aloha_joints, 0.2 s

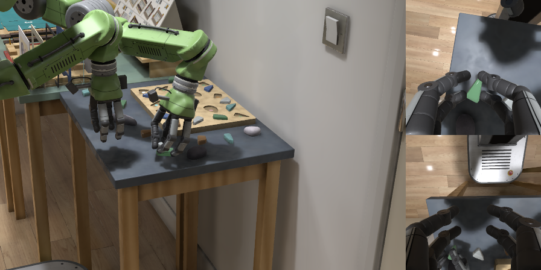R joints -6 -65 50 128 120 147 36, 218 -187 76, 2 0 -100, 0 100 0, 41, tips 18 -29 146, 18 29 146, -18 28 146, -18 -28 146. L joints -51 28 39 24 62 -126 15, 341 -250 37, -34 -5 -94, -13 99 0, 9, tips 18 14 145, 18 -12 144, -18 -17 146, -18 18 146. Torso joints 696. Base. Camera -178 -1640 757, 37 83 -42, 92 -40 2
[-0.897, 0.494, 0.684, 0.416, 1.087, -2.206, 0.268, 0.07, 0.018, 0.014, 0.145, 0.018, -0.012, 0.144, -0.018, -0.017, 0.146, -0.018, 0.018, 0.146, -0.096, -1.141, 0.876, 2.241, 2.103, 2.562, 0.629, 0.33, 0.018, -0.029, 0.146, 0.018, 0.029, 0.146, -0.018, 0.028, 0.146, -0.018, -0.028, 0.146, 0.696, 0.000, 0.000, 0.000]

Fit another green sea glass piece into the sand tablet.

[-0.854, 0.413, 0.815, 0.408, 1.165, -2.388, 0.177, 0.07, 0.018, 0.013, 0.145, 0.018, -0.012, 0.144, -0.018, -0.010, 0.144, -0.018, 0.010, 0.144, -0.100, -1.141, 0.876, 2.241, 2.102, 2.562, 0.631, 0.33, 0.018, -0.029, 0.146, 0.018, 0.029, 0.146, -0.018, 0.029, 0.146, -0.018, -0.029, 0.146, 0.696, 0.000, 0.000, 0.000]
